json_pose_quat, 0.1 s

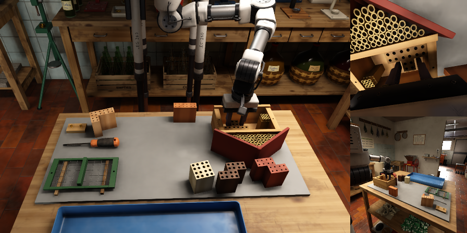R 649 219 97, 0 0 -100, 0 -100 0, 38. Base. Camera 1328 -45 754, -74 5 -67, 5 100 2
{"arm": {"position": [0.649, 0.219, 0.097], "rotation": [0.000, -1.000, -0.002, 0.001], "gripper": 0.038}, "base": [0.000, 0.000, 0.000]}

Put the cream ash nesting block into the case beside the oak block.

{"arm": {"position": [0.652, 0.217, 0.134], "rotation": [0.000, -1.000, -0.004, 0.001]}}
